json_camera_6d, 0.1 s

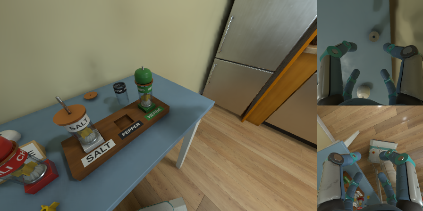R 355 -144 168, 0 75 66, -40 60 -69, 49, tips 0 -31 123, 32 0 123, 0 31 123, -32 0 123. L -651 116 225, 0 75 66, -98 -14 15, 67, tips 0 40 123, 40 0 123, 0 -40 123, -40 0 123. Base. Head -13 42. Camera 1130, 0 -74 -67
{"right": {"position": [0.355, -0.144, 0.168], "rotation": [0.915, 0.266, -0.304, -0.404, 0.604, -0.687], "gripper": 0.049, "thumb": [0.000, -0.031, 0.123], "index": [0.032, 0.000, 0.123], "middle": [0.000, 0.031, 0.123], "ring": [-0.032, 0.000, 0.123]}, "left": {"position": [-0.651, 0.116, 0.225], "rotation": [-0.204, 0.650, -0.732, -0.979, -0.136, 0.152], "gripper": 0.067, "thumb": [0.000, 0.040, 0.123], "index": [0.040, 0.000, 0.123], "middle": [0.000, -0.040, 0.123], "ring": [-0.040, 0.000, 0.123]}, "base": [0.000, 0.000, 0.000], "head": [-0.221, 0.731]}

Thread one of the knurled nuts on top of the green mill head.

{"right": {"position": [0.356, -0.144, 0.169], "rotation": [0.915, 0.265, -0.304, -0.404, 0.604, -0.688], "gripper": 0.050, "thumb": [0.000, -0.031, 0.123], "index": [0.032, 0.000, 0.123], "middle": [0.000, 0.032, 0.123], "ring": [-0.032, 0.000, 0.123]}, "left": {"position": [-0.676, 0.128, 0.224], "rotation": [-0.206, 0.649, -0.732, -0.979, -0.141, 0.150], "gripper": 0.067, "thumb": [0.000, 0.040, 0.123], "index": [0.040, 0.000, 0.123], "middle": [0.000, -0.040, 0.123], "ring": [-0.040, 0.000, 0.123]}, "base": [0.000, 0.000, 0.000], "head": [-0.222, 0.729]}
